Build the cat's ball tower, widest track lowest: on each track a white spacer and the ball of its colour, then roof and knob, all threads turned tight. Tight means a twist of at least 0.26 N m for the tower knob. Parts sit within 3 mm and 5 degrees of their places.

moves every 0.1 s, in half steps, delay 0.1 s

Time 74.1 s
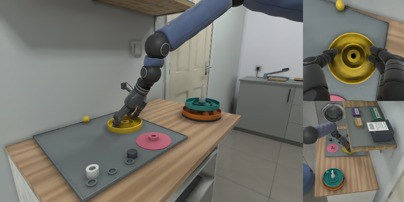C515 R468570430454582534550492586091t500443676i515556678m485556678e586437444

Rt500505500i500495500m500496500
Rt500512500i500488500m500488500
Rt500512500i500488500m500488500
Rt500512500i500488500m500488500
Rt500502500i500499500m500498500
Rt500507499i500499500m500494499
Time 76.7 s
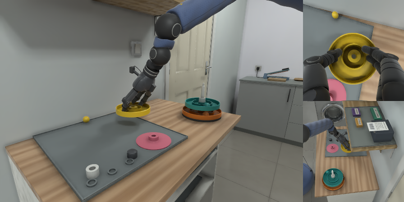C515 R482551435456582537555492583064t500455676i515533677m485550678e603423444

R591452534501516498500e585468501
R591452534500516500500e589472501
R593454534500516500500e590476500
R593454534499516497500e591478498
R593454534499516497500e593482494
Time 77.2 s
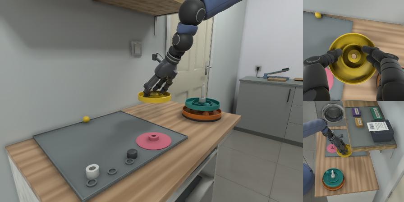C515 R506539445461582543566492575064t500455676i515533677m485550678e627415443

R591454534501516498500e594486492
R592454532501516498500e598494494
R591454534501516498500e604524509
R593456534501516498500e608530509
R596464536499516497500e602524499
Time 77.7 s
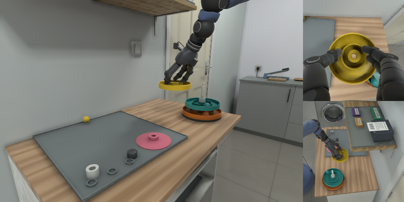C515 R533527455468582548576493564064t500455676i515533677m485550678e654416443

R598472537501516498500e598516490
R596480536501516498500e596522489
R593492534501514498500e590528491
R585498531501512498500e585534492
R572500526501510498500e575534494
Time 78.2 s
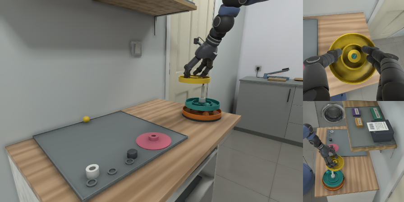C515 R557525465474582551583492555064t500455676i515533677m485550678e678422440

R557500521e563532492
R538498513
R524498506
R511496501
hold
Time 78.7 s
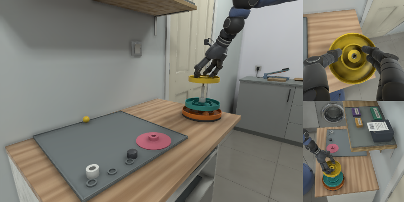C515 R565525468475582552584492554064t500455676i515533677m485550678e689427438

R499496497
hold
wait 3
R501502503
R501508507
R500508504
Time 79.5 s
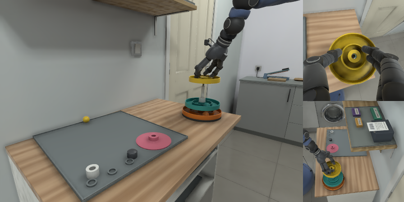C515 R565526469475582552584492554064t500455676i515533677m485550678e689428439

R500506500
R499510497
R500518496
R500524496
R499530497
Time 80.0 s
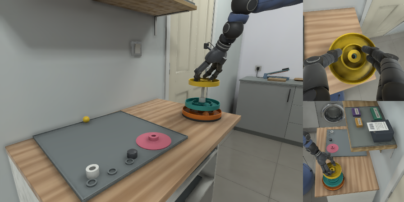C515 R565532469475582552584492554064t500455676i515533677m485550678e688430440

R499540497e500536518
R500548496e502554526
R502552496
R501548498
R499536497
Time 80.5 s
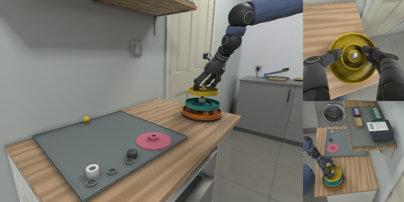C515 R565545470475582552584492554064t500455676i515533677m485550678e686439445

R500524496
R500510496
R500502496
hold
hold
R499498497t500510499m500486499
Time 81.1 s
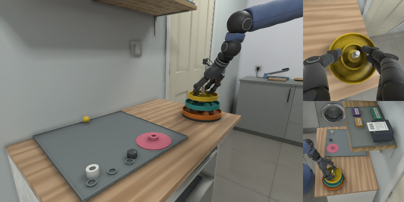C515 R565547470475582552584492554064t500455676i515533677m485551678e686441446

Rt500503500m500495500
Rt500499500i500501500m500501500
R499496497t500498500i500502500m500502500
R499492497t500497500i500504500m500503500
R499486497t500496500i500505500m500504500
R499470497t500491500i500519501m500509500
R500460496i500518501m500505500
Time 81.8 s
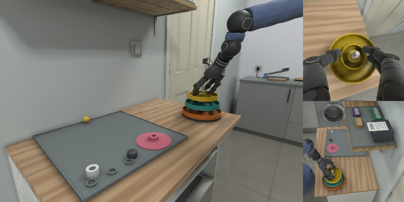C515 R565545470475582552584492554078t500449677i515541677m485557678e686440446

R500468496t500495500m500501500
R499486497m500496500
Ri500502500m500495500
hold
R500494496t500504500i500495500m500497500
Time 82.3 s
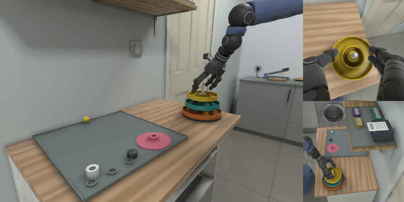C515 R565541470475582552584492554088t500444677i515554678m485555678e687439445

R504476484t500512500i500488500m500489500e512490490
R506456471t500512500i500488500m500488500e513478484
R495444448500498500500t500512500i500488500m500488500e502466483
R479444428500494500500t500512500i500489500m500488500
R457458417501490498500t500501500i500499500m500499500
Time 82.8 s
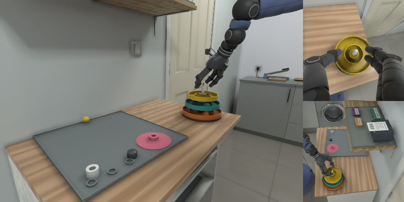C515 R565533462474582552583492555060t500458677i515540678m485542678e686431442

R440476412501484498500t500506499i500496500m500495499e438456502
R431490412501482498500t500504500i500496500m500494500e429460506
R430494414502480501500t500506499m500495499e428466503
R430496414502478501500t500501500i500498500m500498500e427470503
R430498414500478500500t500503500i500498500m500498500e424474503
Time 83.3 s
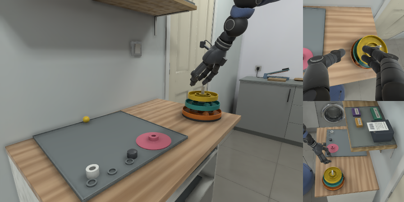C515 R550529441467581549574490566045t500466676i515533678m485534678e664418442

R427500415500478500500t500499500i500500501e419478503
R427502415500478500500i500500501m500499500e416482501
R426506417500478500500i500501500e414486501
R427510419502478501500e412490500
R426516421502478501500e408498500
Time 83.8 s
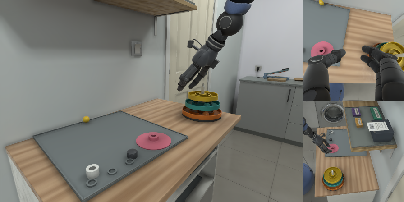C515 R530530419459581543560489579045t500465676i515533678m485533678e638410440

R426520421500478500500e408504500
R424522425500478500500e408510500
R424524425502478501500e406514499
R424524425502478501500e407518497
R427526424502478501500e410522496
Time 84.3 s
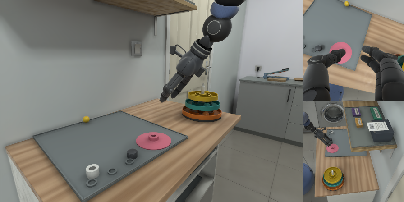C515 R511536399452580535544487589046t500465676i515534678m485533678e609410437

R427524424501478503500e413526493
R427526424502478501500e415528494
R423524426500478500500e417532491
R424526425500478500500e420534490
R424524425502478501500e422536489
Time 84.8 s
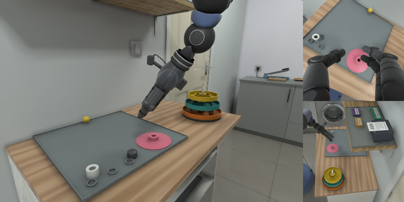C515 R491543380446580526526486596046t500465676i515534678m485533678e584415432

R426524426502478501500e426540486
R426524426502478501500e429540486
R426524426501480503500e430540484
R425526427501482503500e430540479
R429528429500484500500e430540475
